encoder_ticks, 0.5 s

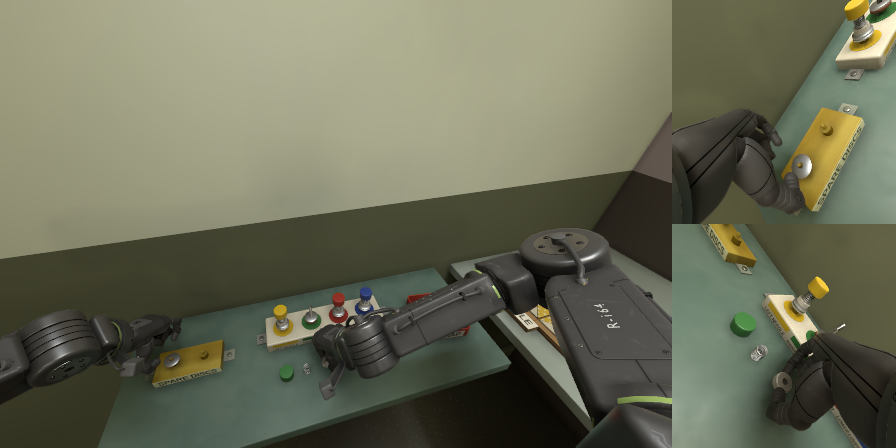R joints 86 44 -116 128 29 -60 85, 426 -85 768, 0 0 -100, 93 38 0, 9, tips 14 23 91, 15 53 92, 5 37 55, -8 35 49, -18 34 44. L joints 85 65 -101 116 56 -46 42, 504 217 817, 0 0 -100, -92 40 0, 23, tips 13 -14 90, 14 -64 92, 5 -37 62, -8 -34 55, -18 -33 50. Torso joints 628. Base. Camera 139 -23 1316, 80 -22 -56, -27 -96 0
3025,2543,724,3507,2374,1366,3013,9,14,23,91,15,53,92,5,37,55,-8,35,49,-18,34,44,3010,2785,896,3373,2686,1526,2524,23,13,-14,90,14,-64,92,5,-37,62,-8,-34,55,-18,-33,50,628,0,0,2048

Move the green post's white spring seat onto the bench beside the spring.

3006,2541,721,3498,2354,1370,3017,12,14,21,91,15,55,92,5,37,56,-8,34,49,-18,34,45,3010,2785,896,3373,2687,1525,2524,24,13,-14,91,13,-64,92,5,-37,62,-8,-34,55,-18,-33,50,627,0,0,2048
